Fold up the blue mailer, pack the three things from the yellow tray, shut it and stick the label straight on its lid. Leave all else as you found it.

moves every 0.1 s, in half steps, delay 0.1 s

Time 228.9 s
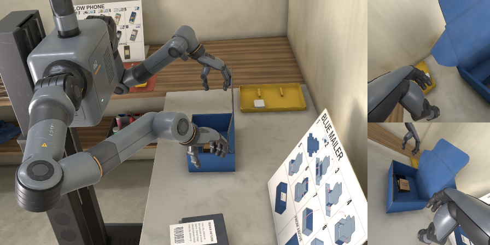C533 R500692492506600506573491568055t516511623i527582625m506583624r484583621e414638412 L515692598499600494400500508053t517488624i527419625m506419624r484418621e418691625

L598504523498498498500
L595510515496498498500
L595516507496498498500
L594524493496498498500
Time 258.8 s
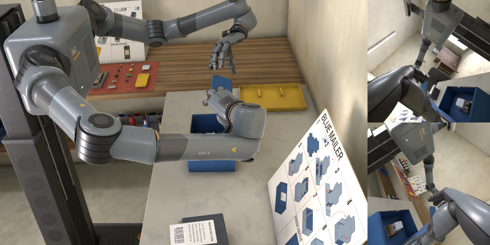C533 R512662499500580560450448569096t517487622i529605624m506607625r482607621e445624430 L521663576488580441562552559096t517513621i529396624m506393625r482393621e457647633

R504500530 L498502470e512488493
R497502536 L489504465
R495504537 L489502467
R498502522 L494502478
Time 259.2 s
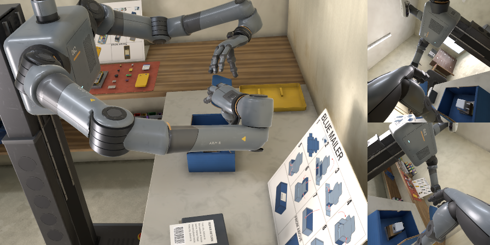C533 R513662505496582558445450567096t517487622i529605624m506607625r482607621e451624436 L520663570486581443566550556096t517513621i529396624m506393625r482393621e462643630

L499502492500500500500
hold
hold
hold
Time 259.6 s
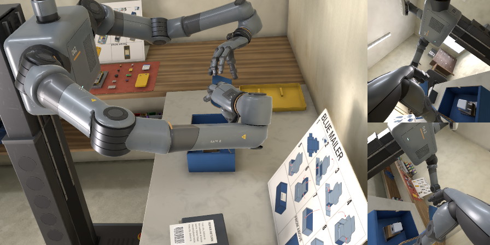C533 R513662507496582558446450567096t517487622i529605624m506607625r482607621e452625436 L520663569486581444566550556096t517513621i529396624m506393625r482393621e462644629

hold
L498500500
R500500498 L498498500
L498498500
hold
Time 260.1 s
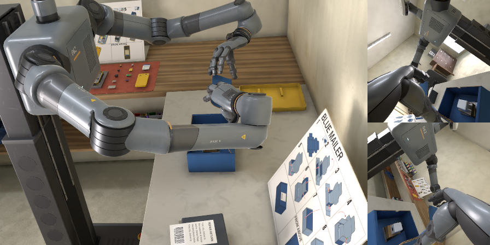C533 R513662507497581558446450567096t517487622i529605624m506607625r482607621e452625436 L520663569486581443566550556096t517513621i529396624m506393625r482393621e462644630

hold
hold
R496518502498498498500 L496518496504502498500
R492538503494498496500 L491536493506502496500
R490544505488500495500 L491542491510502493500
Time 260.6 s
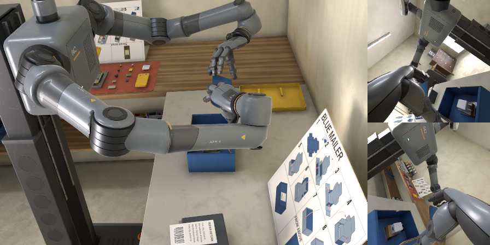C533 R513664507497582557445451567096t517487622i529605624m506607625r482607621e452625436 L519665568486582444566549556096t517513621i529396624m506393625r482393621e461645630

R492538507483502493500 L491540491515500491500
R495532510480508498500 L491534489521492492500
R497526512478516502500 L493528486522482496500
R493516511488524505500 L491518489512476503500i500498499m500501500
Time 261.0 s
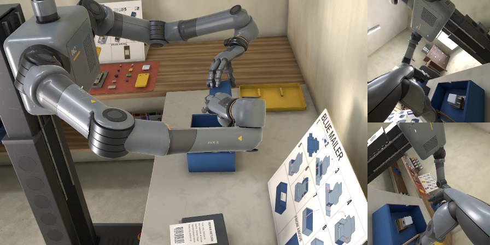C533 R512673509501589546447462575096t517487622i529605624m506607625r482607621e451624435 L518674566493589455567538564096t517513621i529395624m506392625r482393621e458647632

R487510509500528506500 L485510491501472508500
R483506509509528507500 L481508491493470509500t501499501
R483506511512528505500t501500500 L479508490490470507500i500497499r500502501e454520534
R483506513514526503500 L481508487488472507500t502498500m500501500
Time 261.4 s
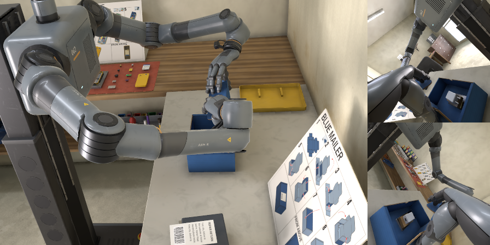C533 R509675511505590544462461584096t516487622i529605624m506607625r482607621e445625430 L515676565497589455553540575096t516514621i529397624m506393624r482391620e453651636

R483506517516526503500 L481506485484472507500r500504501
R486504523520524502500r500499500 L482506479480474505500
R488504529524520500500t502502501 L484504473476478504500t502496501r500504502
R492502533528514496500t502503501 L488502469474484504500t502496502
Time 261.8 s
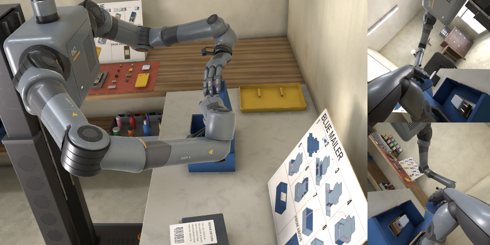C533 R506676515514583554481449584096t516484621i529605624m506607625r482607621e435631425 L511676561504583444535551578096t517514621i529394623m506393624r482393621e440657641

R496500530528510494500t502504502 L492500471474490502500t501496502
R500498504518502495500t501505502 L500500494482496499500t501495502
R504496476506496498500t500506502 L508496523494502498500t500496501r500499499
R507484465506496502500 L513484533494504502500t500497501r500498499
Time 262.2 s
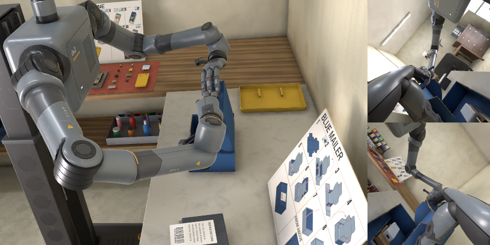C533 R505675519519574564483438577096t518485621i529605624m506607625r482607621e432637425 L510676557507574433530562572096t518513622i529393623m506393624r482395622e436662640

R508472469511498507500 L514472529491502509500
R510460475517502513500e500490496 L516460523485498515500i500501500
R513454481519506517500 L515456517484494521500
R513470491511516515500 L515470507491484519500t500499500
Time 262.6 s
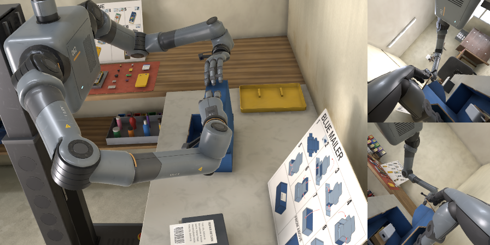C533 R507670513515570570486431571096t518489622i529605624m506607625r482607621e431635424 L513670563502570428527569568096t518511622i529394624m506393624r482393621e438660640

R512492499501528514500 L512490497501472514500e475496520
R510502503497534512500t499500500 L510500493507466512500e468494527
R510502503495534512500 L510502493509466509500e468494527
R512502503493534513500t500499500 L512504493509466509500t500499500e470492524
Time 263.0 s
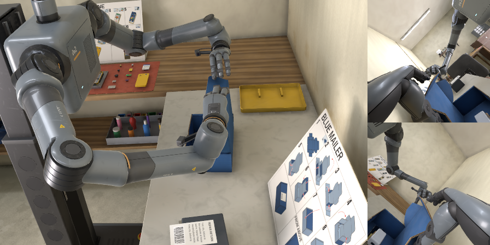C533 R510666512520569570506428569096t517489622i529605624m506607625r482607621e427634421 L516667563507569428506572569096t517511622i529398625m506393624r482393621e434659643

R514504505495534510500 L512504493507466512500e472488524
R512506505499534512500 L510506493503466512500e472488524
R510508503501534512500 L510508493501466512500t500499501
R508508503503534512500 L508508495499466512500
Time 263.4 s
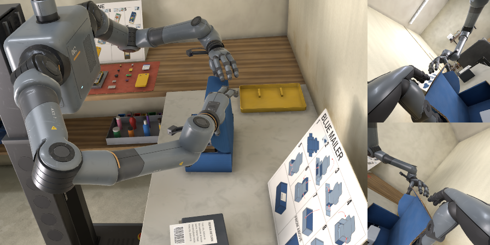C533 R513667512530574561531432567096t516487622i529605624m506607625r482607621e422633419 L519668562518574435482567572096t517510622i529398625m506393624r482393621e428657648

R510510503505534514500 L508510493497466512500t500498500
R508512505505532512500 L507512491497468512500
R507512512501526510500 L505512486499474512500t501498500
R504514528494510504500 L498514470506490504500
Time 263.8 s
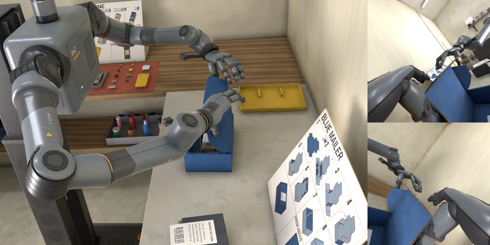C533 R516670513538576553554436554096t516487622i529605624m506607625r482607621e418639419 L522671561527576441456564563096t516510622i529398625m506393624r482393621e425651654

R499516544490494499500 L489518461510506495500t502497501
R484518533495484488500t502501501 L478520472505516488500
R469518516500480480500t503502501 L467520490497520482500
R458520507504476478500t503503501 L460518501492522479500
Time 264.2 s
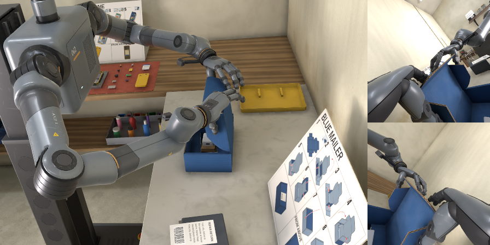C533 R514674519538577551549436560096t516486621i529605624m506607625r482607621e419642421 L518674555528577443463563568096t516510622i529398625m506393624r482393621e425653653

R458522505502476476500 L458522503494524478500t502498500i500495498e464544479
R462526505502474478500 L462528503496526478500e472540476
R466532505500474480500t502503501 L468532500496528480500i501495498
R472532504496474480500 L474532500500528480500i500495498
